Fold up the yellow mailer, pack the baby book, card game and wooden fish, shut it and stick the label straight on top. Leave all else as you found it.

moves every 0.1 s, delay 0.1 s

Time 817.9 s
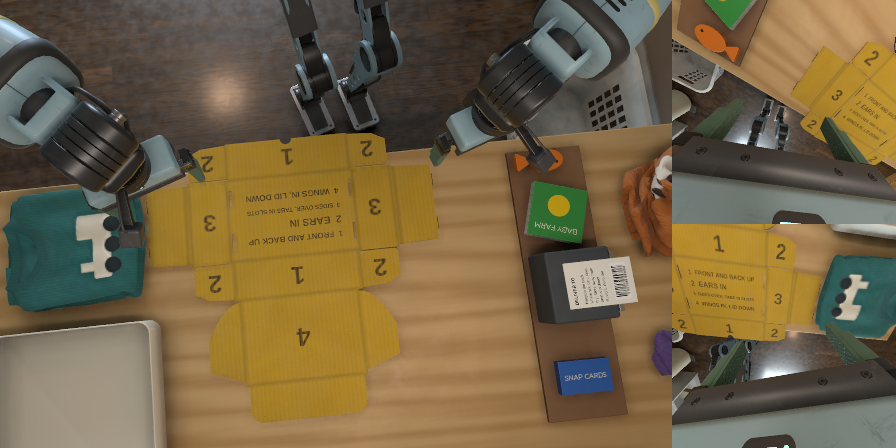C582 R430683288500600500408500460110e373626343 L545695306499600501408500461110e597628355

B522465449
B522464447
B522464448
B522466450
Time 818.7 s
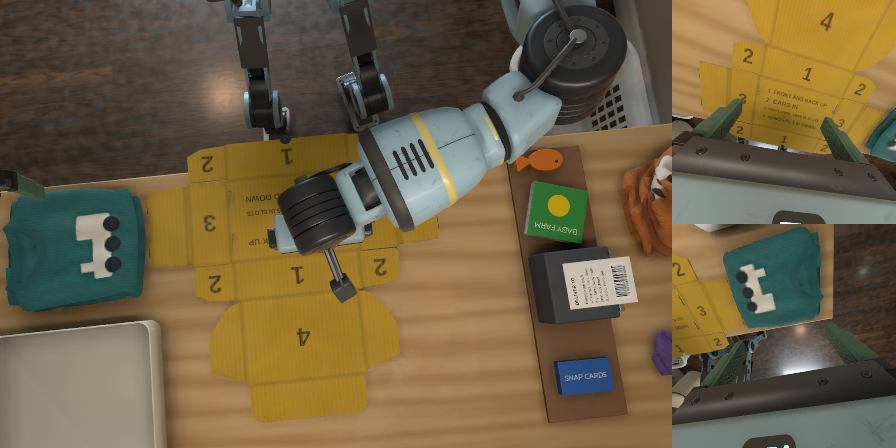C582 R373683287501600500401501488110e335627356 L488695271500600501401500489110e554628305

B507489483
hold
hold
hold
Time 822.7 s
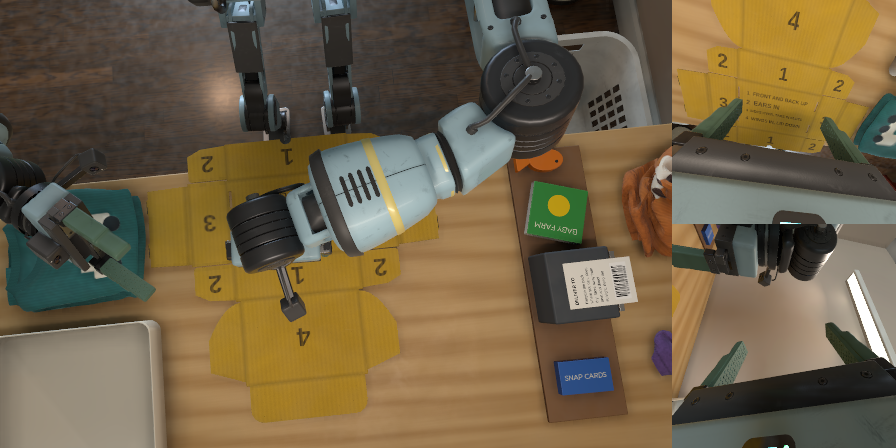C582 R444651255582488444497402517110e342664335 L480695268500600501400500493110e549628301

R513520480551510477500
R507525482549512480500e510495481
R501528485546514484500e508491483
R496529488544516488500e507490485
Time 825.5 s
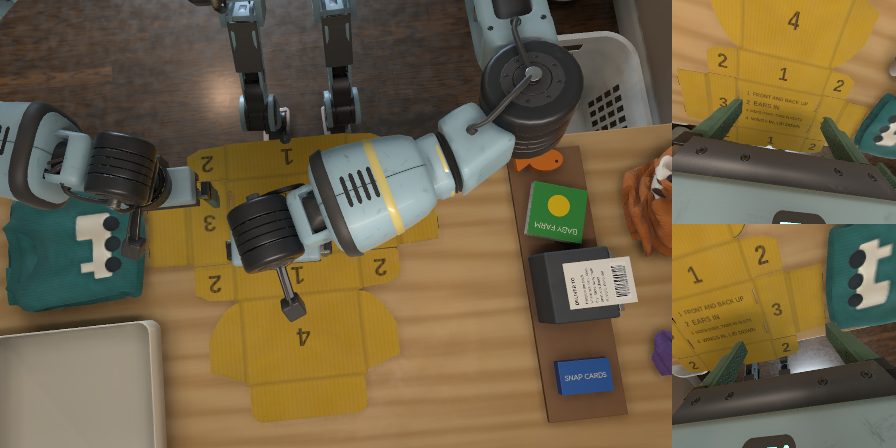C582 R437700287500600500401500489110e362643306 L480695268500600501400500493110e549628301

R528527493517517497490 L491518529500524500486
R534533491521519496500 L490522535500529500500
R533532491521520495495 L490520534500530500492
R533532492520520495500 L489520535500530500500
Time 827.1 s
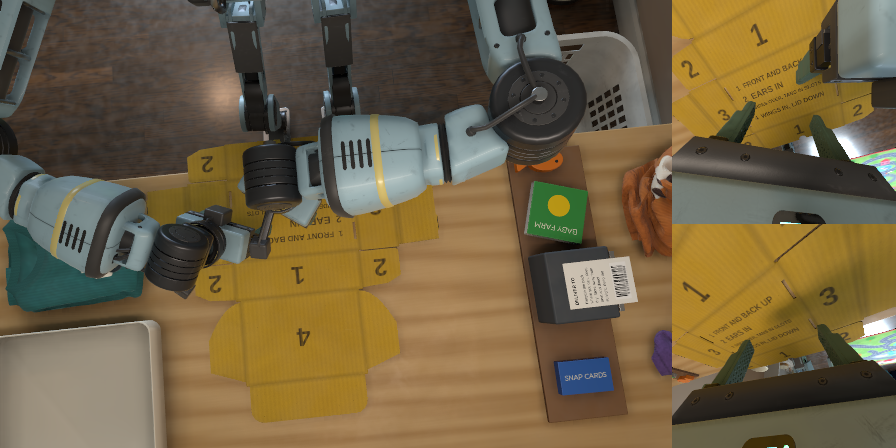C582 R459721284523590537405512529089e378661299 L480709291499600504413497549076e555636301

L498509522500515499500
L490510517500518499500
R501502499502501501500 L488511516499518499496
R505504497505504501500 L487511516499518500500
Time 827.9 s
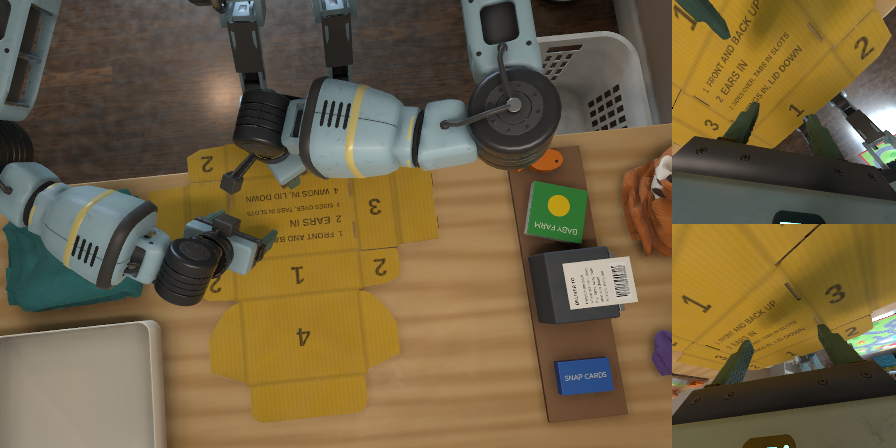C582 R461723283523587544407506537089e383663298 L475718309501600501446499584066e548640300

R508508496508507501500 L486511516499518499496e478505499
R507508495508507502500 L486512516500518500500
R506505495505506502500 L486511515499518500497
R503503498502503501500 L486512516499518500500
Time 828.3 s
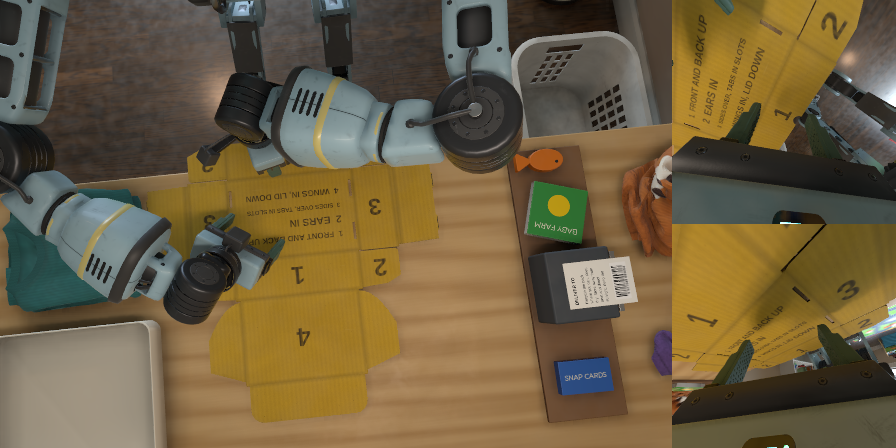C582 R465727280526581552412498548089e390666296 L468723317502600500474500597059e537643299

L489509512500514500500
L494504505500507500500
hold
hold
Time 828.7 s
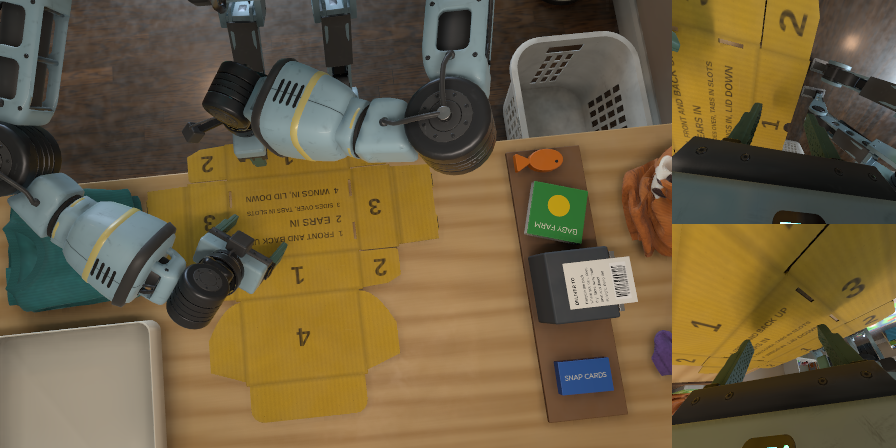C582 R466727280527581552413497549089e390667296 L465726321502600499490501600059e533644299

L501500500
hold
hold
R500511501 L500514500498500500500
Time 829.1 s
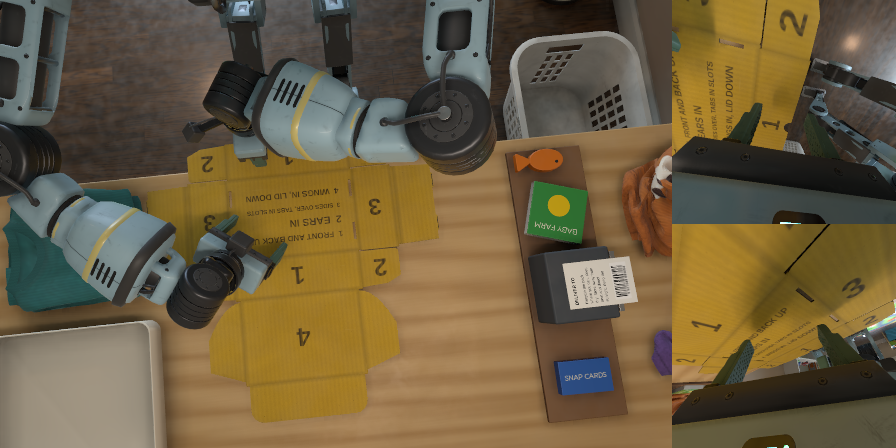C582 R466727280527581552413497549089e390667296 L465726320501600499490501599059e533644299

R500521502 L500527500496500499500
R501523503 L500525500497500499500
R501516503 L500514499498500500500
R501513503 L500510499
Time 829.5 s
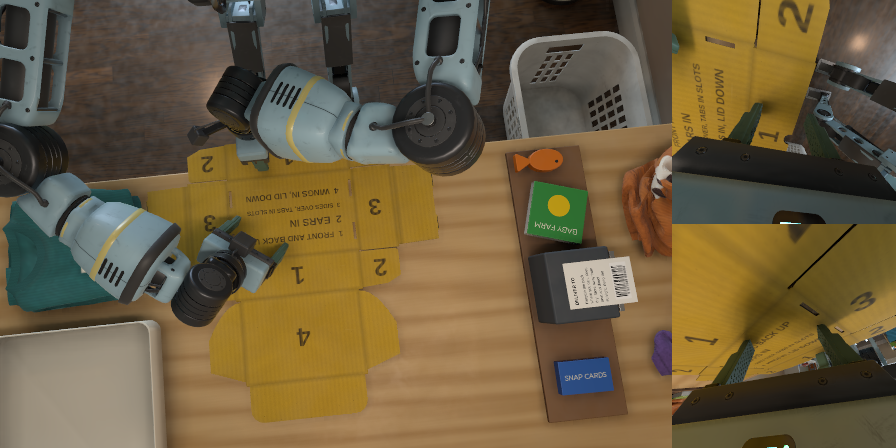C582 R466733281528581551413499549089e391670298 L465735321502600495490506599059e530649300

L501509499
hold
L501507498
hold
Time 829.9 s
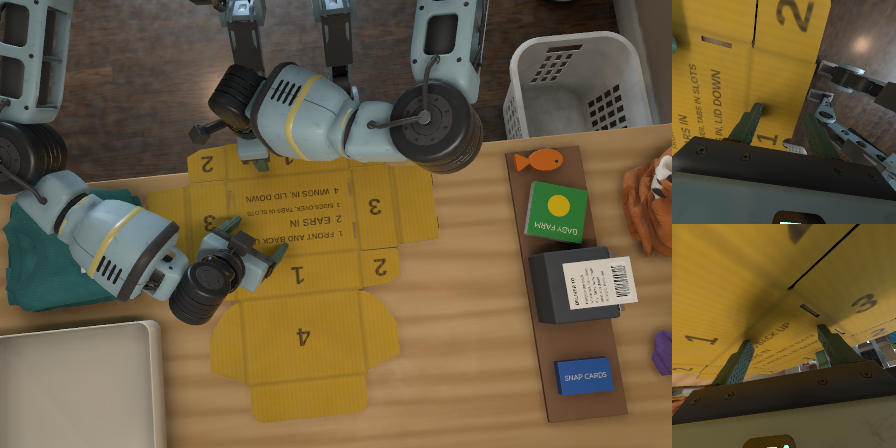C582 R466733281529581551413500549089e391670298 L465736321502600493490507599059e530649300

hold
L501504497
L501502495
L501501492
L502501489
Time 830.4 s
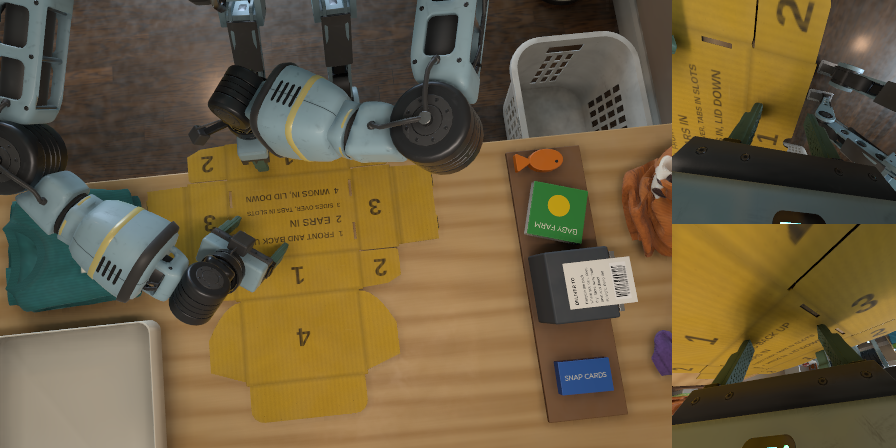C582 R466733281529581551413500549089e391670298 L465736320502600494490507599059e530649300

L502501489
L502501489
hold
hold
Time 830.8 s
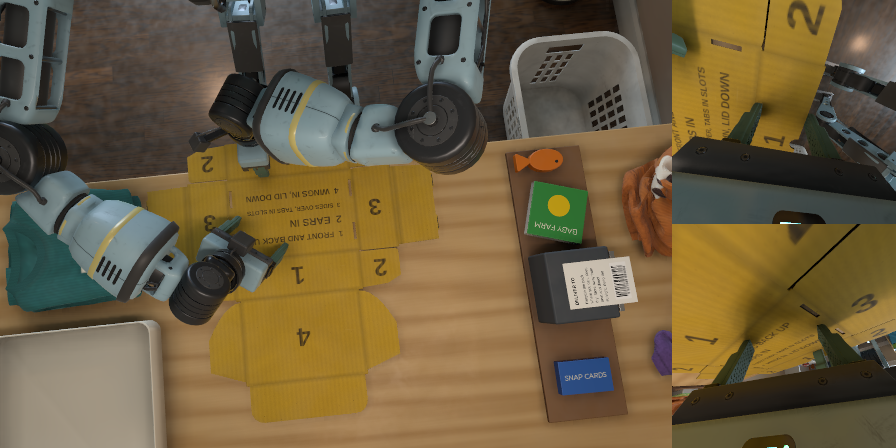C582 R466733280529581551413500549089e391670298 L465736318502600495491505599060e531649300

L501502493
hold
L501501493
L501498492497500500500
L501494492495500500500
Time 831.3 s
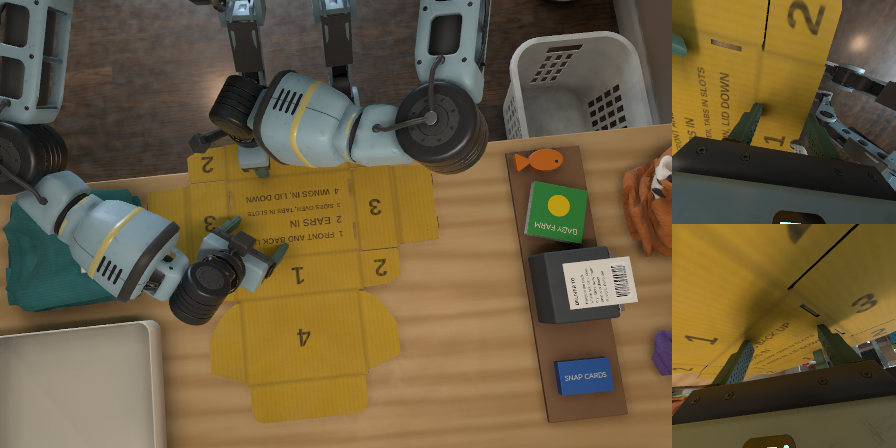C582 R466733280529581551413500549089e391670298 L465736318502600494491506599061e531649300

L501490492492500499500
L501486492489499499500
L500483491487500499500
L500481490485500499500
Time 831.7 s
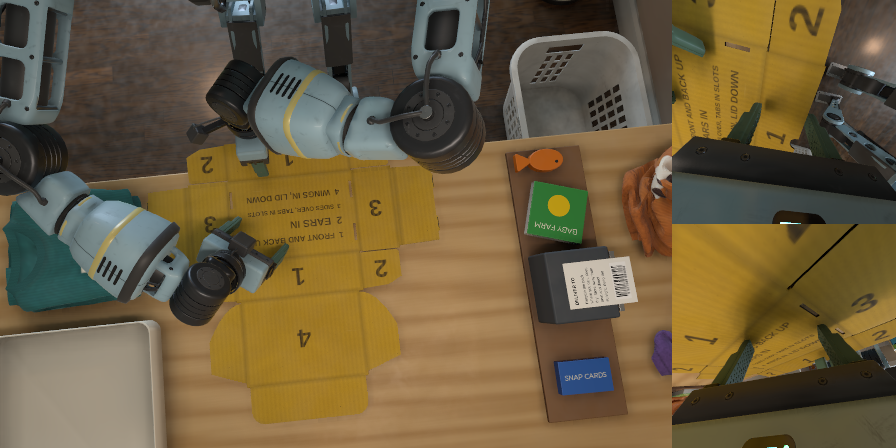C582 R466733280529581551413500549089e391670298 L465731317503598482491518598061e528644300

L500479487483500498500
L500478484481500498497
L501479477481500499500
L502482472483500499489
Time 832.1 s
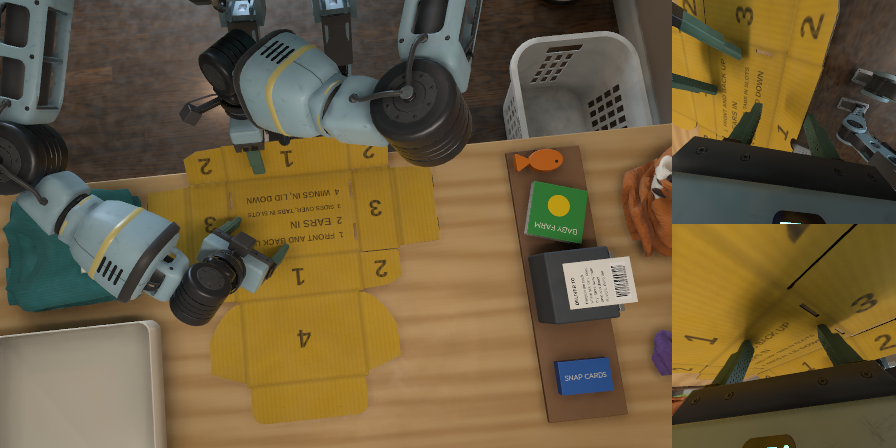C582 R466733280529581551413500549089e391670298 L465722312505591459492541591059e522636301

L503491470489500499500
L504500469494500500487
L504507469496499500500
L504512471498500500492
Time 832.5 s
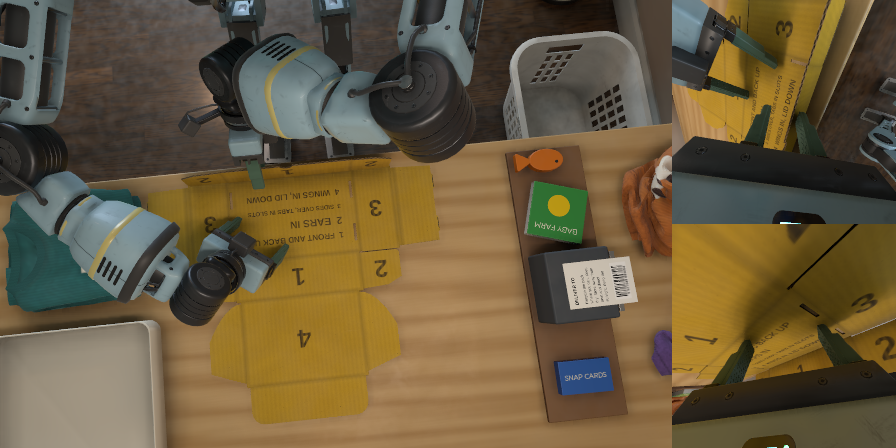C582 R466733280529581551413500549089e391670298 L466721301506586450492550586036e524634301

L504516475
L503516480
L503511488
hold
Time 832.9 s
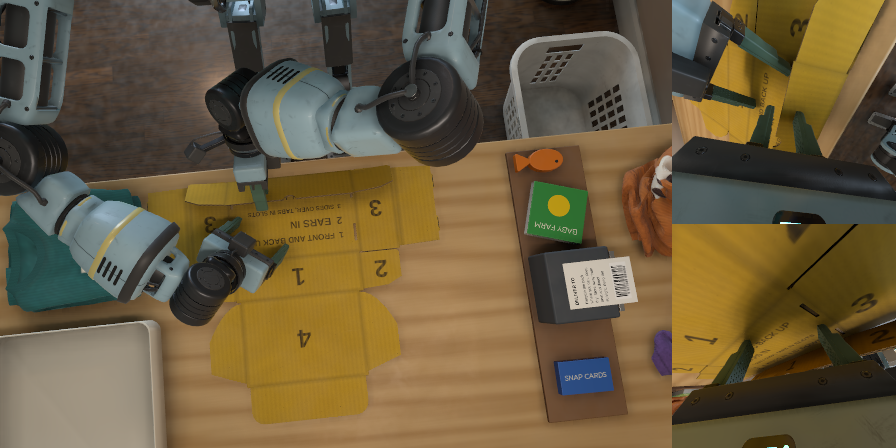C582 R466733280529581551413500549089e391670298 L467725294505586450492550586028e525636300

hold
L502505495499499499500
hold
hold
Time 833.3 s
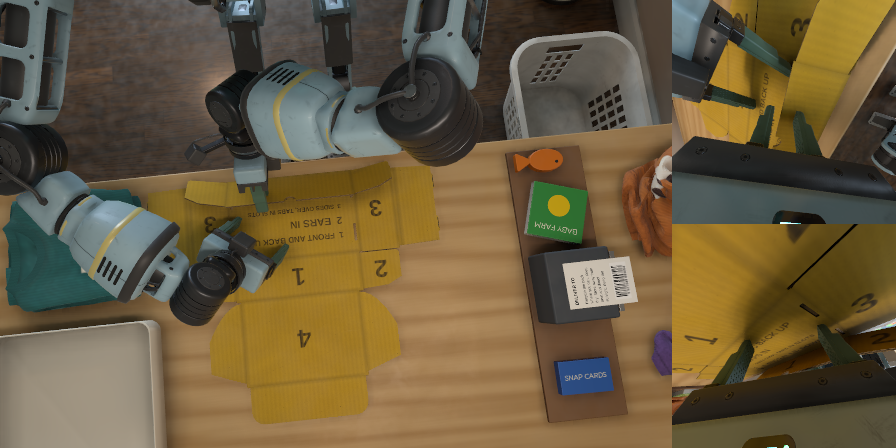C582 R466733280529581551413500549089e391670298 L467726294506586450492551586028e525636300

hold
hold
hold
hold
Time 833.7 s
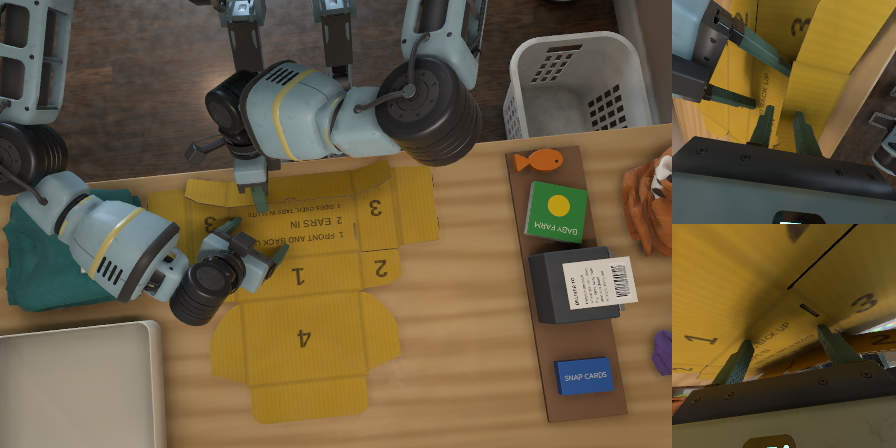C582 R466733280529581551413500549089e391670298 L467726294506586450492551586028e525636300

L502502498501499500500
L504495508506496502500
L508487519512492504500
L514482523515490506500
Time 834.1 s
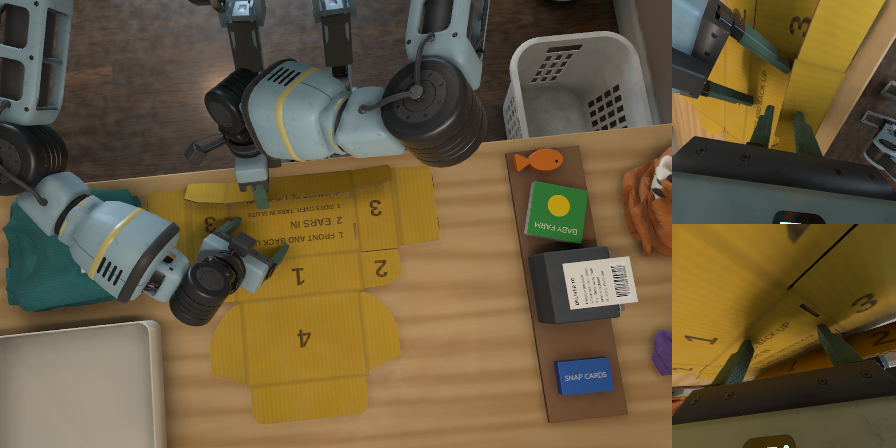C582 R466733280529581551413500549089e391670298 L468723298506590458486543589028e529635300

L519480523515489506496
L525482523514487505500
L530485523513486504488
L536491525512485504500
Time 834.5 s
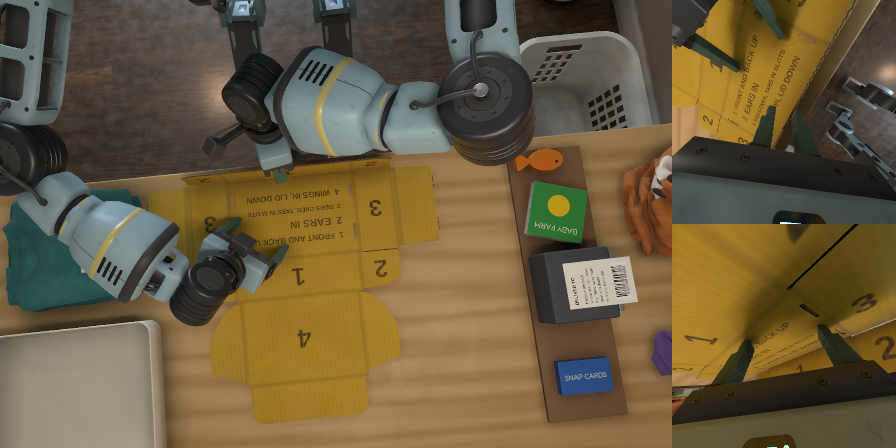C582 R466733280529581551413500549089e391670298 L478716308504598478466522592016e545632300

L539498528511484503493
L541503529511483503500
L541504528511483502492
L539507525510484502500
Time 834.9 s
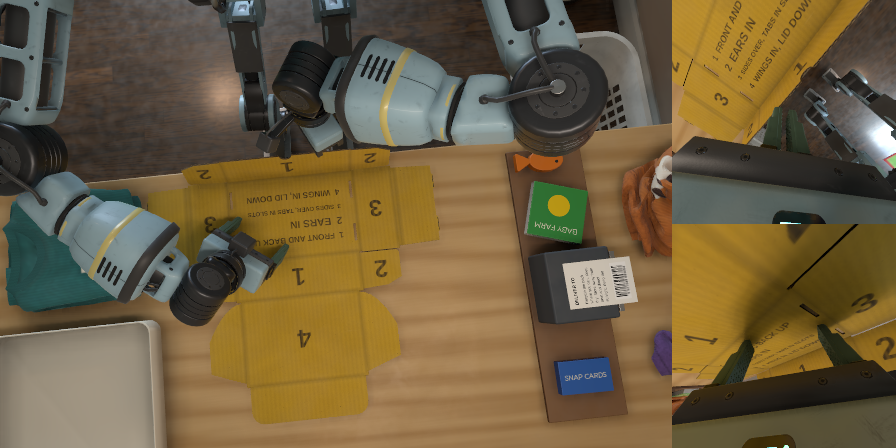C582 R466733280529581551413500549089e391670298 L495715320503600495444506582000e564635303

L537512520507485502500e541509516
L532522508498487501500
L528530498489488500500
L525532492486488500500
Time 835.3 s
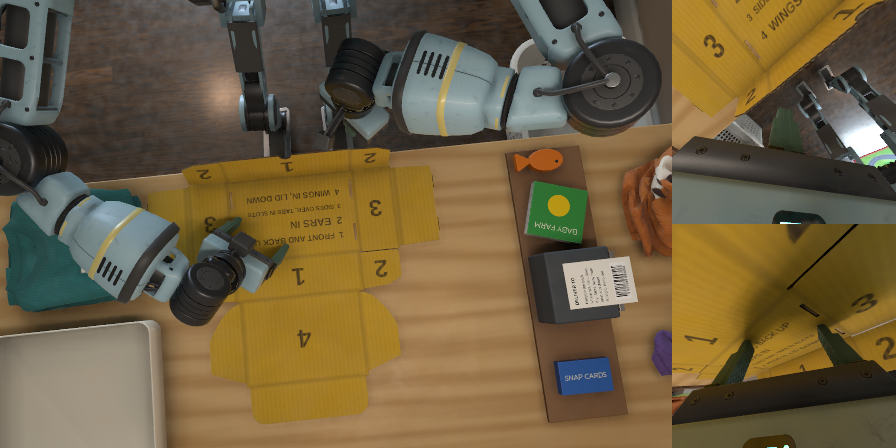C582 R466733280529581551413500549089e391670298 L509724325502600494428506569000e578641309

L523529487487488500500
L521518481492485501500
L518506475497482502500
L512500469499481503500
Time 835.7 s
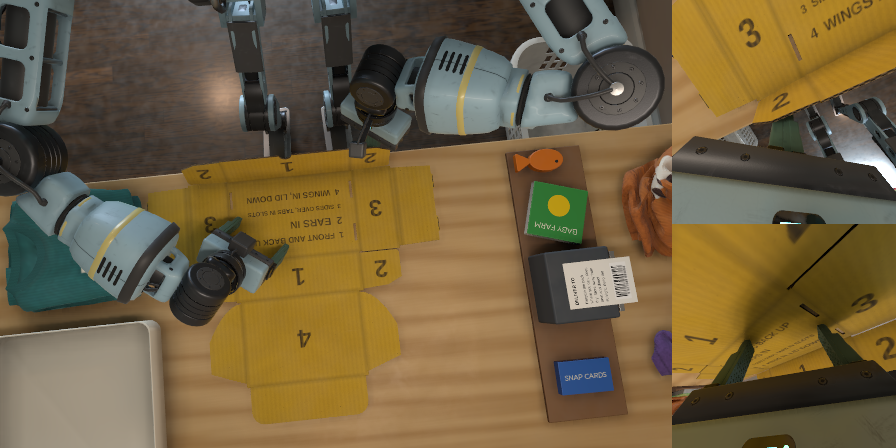C582 R466733280529581551413500549089e391670298 L518732318503598482414512550000e586647315

L504499465500481504500
L497500468502481504500
L491500473505482504500
L484500477507483503500e485499489
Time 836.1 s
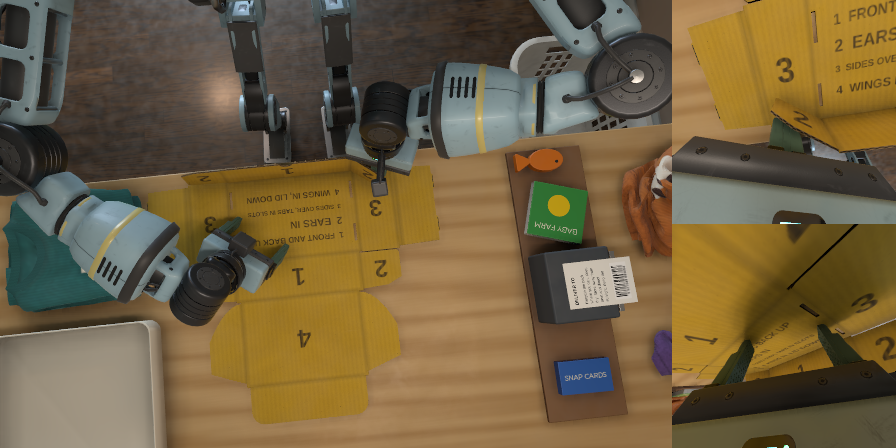C582 R466733280529581551413500549089e391670298 L518732305503599486403506524000e587647315

L479500481508483503500
L476500486507483505500
L474501491506484508500
L471501499504488511500
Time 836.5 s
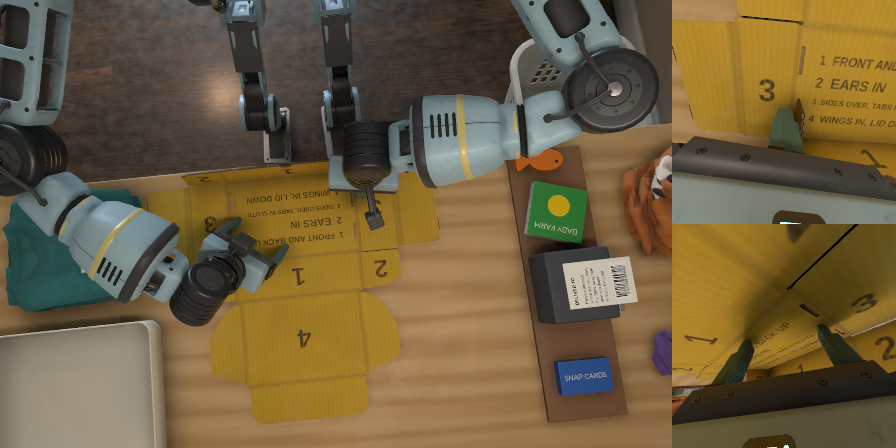C582 R466733280529581551413500549089e391670298 L508732299498600497400498499000e580649311

L468501507502491513500
L469502517500495511500
L474502523499498509500
L485501517
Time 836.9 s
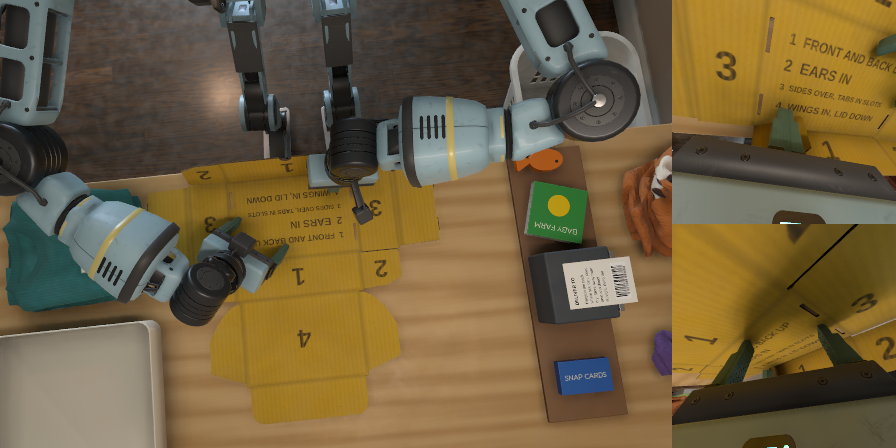C582 R466733280529581551413500549089e391670298 L495732305483598497402482490000e578655311

L495500506
hold
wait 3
L501502499
hold
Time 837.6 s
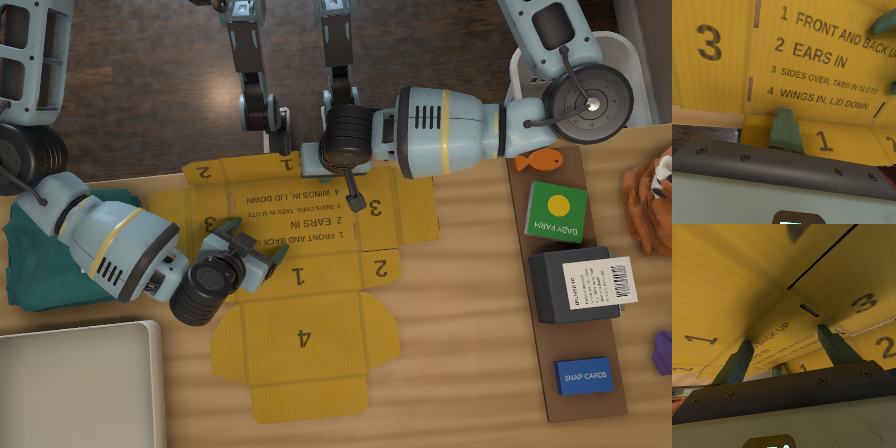C582 R466733280529581551413500549089e391670298 L494732307481598497402481490000e578656311

hold
hold
L511498481500500499510e505490501
L522495463501500497500
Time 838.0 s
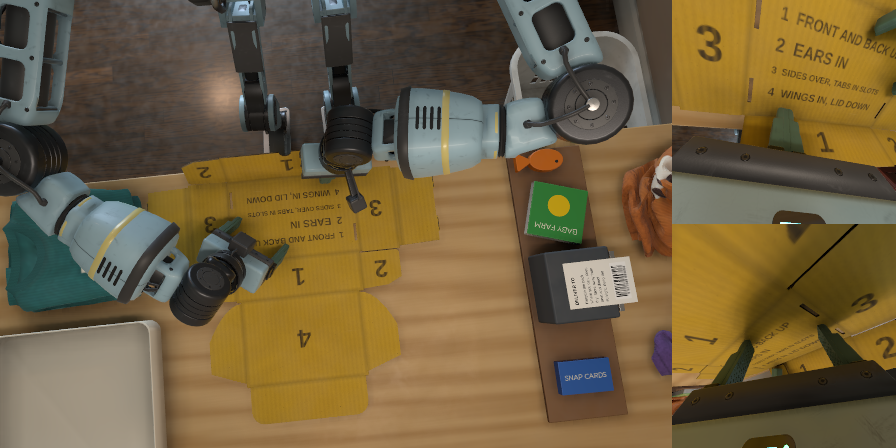C582 R466733280529581551413500549089e391670298 L496732304482598497402482491006e579655311

L526493454501500494500
L525494456501500492517
L524496461501500492500
L523499467500500495521
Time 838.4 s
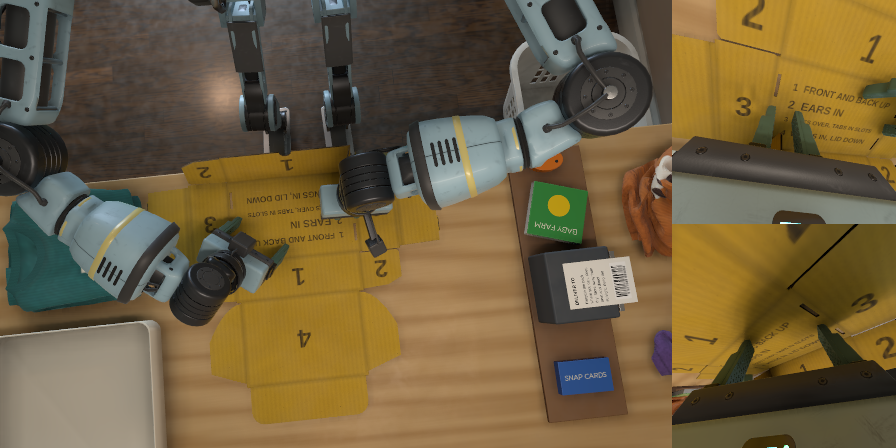C582 R466733280529581551413500549089e391670298 L506730286492600498401492490027e580649311

L523502472500500497500
L523503474500500498523
L522504474500500498500
L521504474500500498517
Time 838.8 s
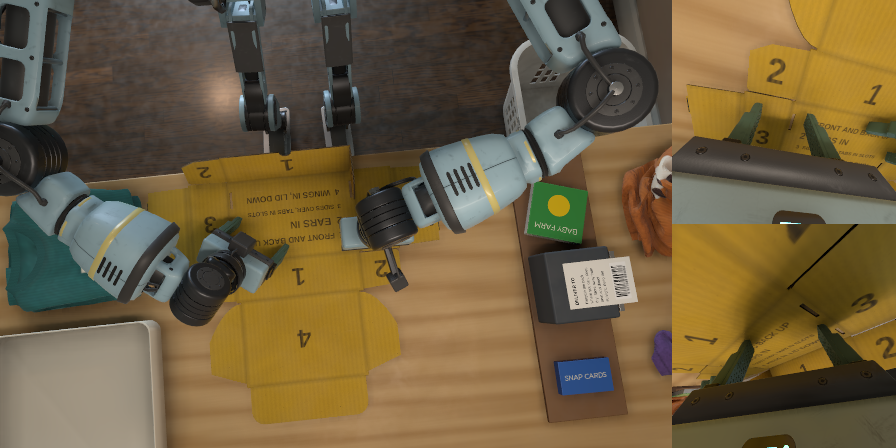C582 R466733280529581551413500549089e391670298 L516731274495600498401495491064e581649311

L519506478
L515509483500500499500
L508512490
L502513496e496503498
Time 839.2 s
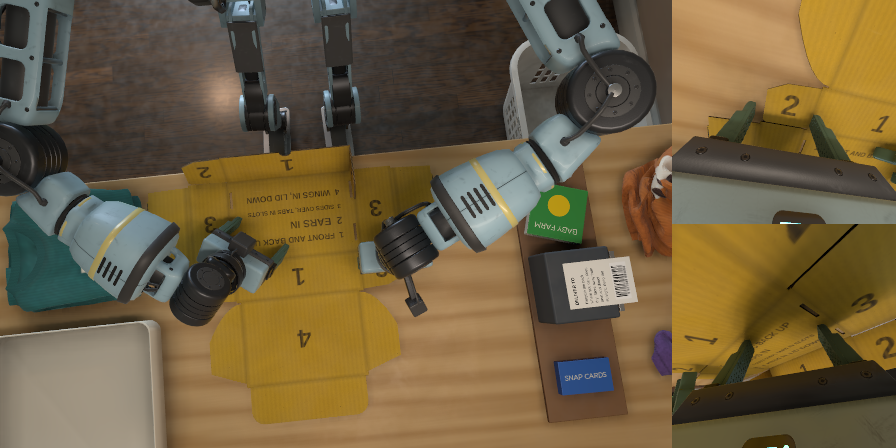C582 R466733280529581551413500549089e391670298 L522734267497600499401497490076e581651311

L500509499
hold
hold
L500503499
L500504499
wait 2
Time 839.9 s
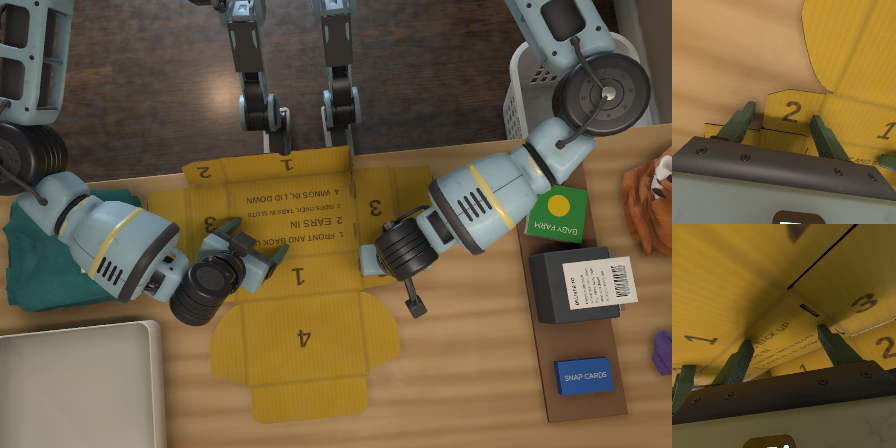C582 R466733280529581551413500549089e391670298 L522736267497600498400497491076e580651311

L499501499
L497498499
L493498499
L491499499
L490500499
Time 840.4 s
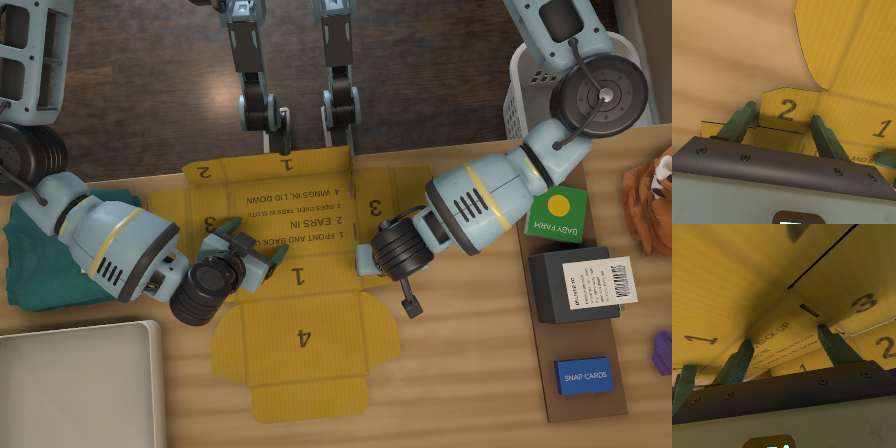C582 R466733280529581551413500549089e391670298 L520735267497600498400497491076e579651310

L490500499
L493501500
hold
hold
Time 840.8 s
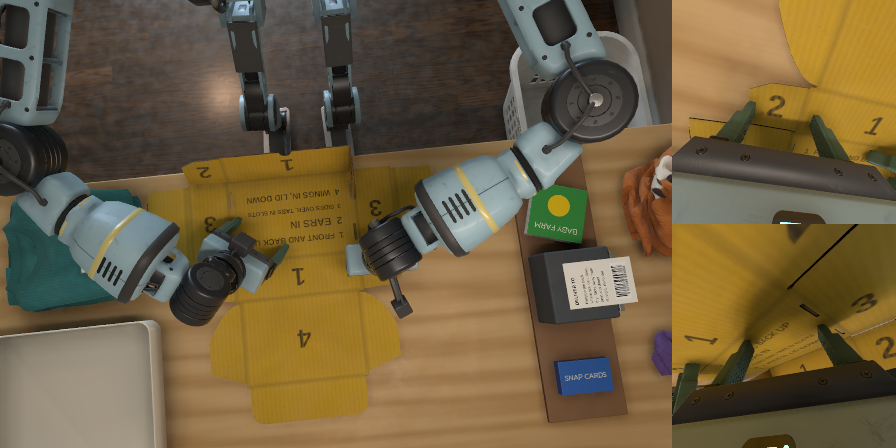C582 R466733280529581551413500549089e391670298 L517735267497600498400497491076e577651309

hold
L499502499
L497503499
hold
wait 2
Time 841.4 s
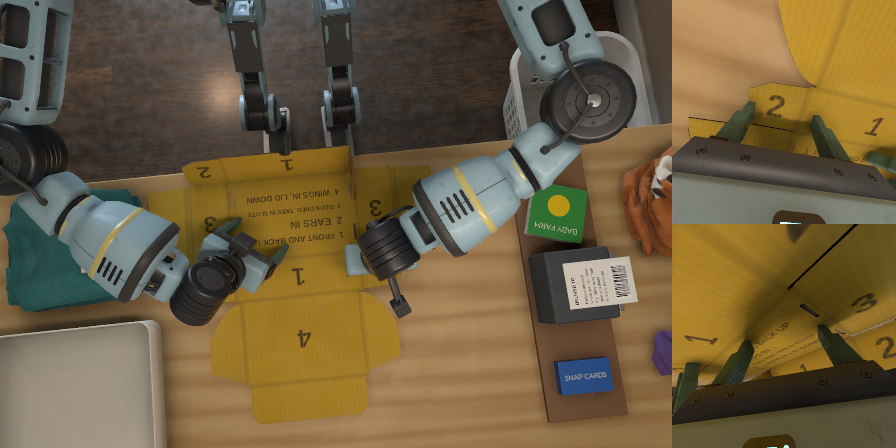C582 R466733280529581551413500549089e391670298 L516735267498600498400498490077e576651309

L498502499
hold
hold
L498501499
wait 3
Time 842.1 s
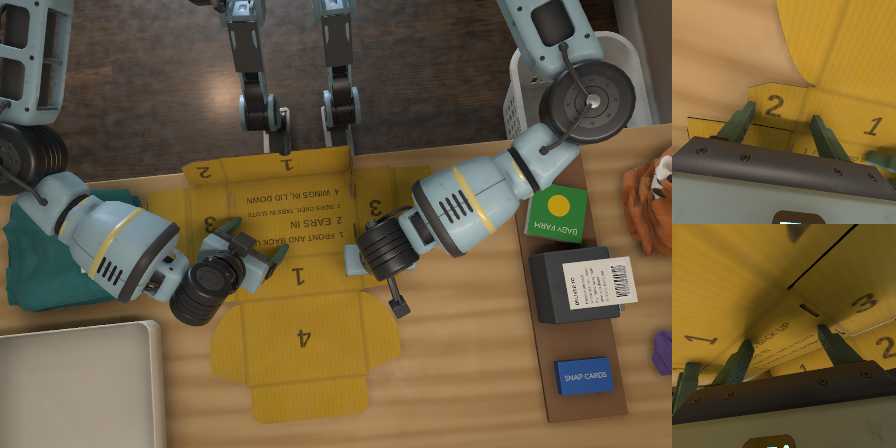C582 R466733280529581551413500549089e391670298 L516735267498600498400498490076e576651309

L507501500
L514500500
L514501500
L507502500
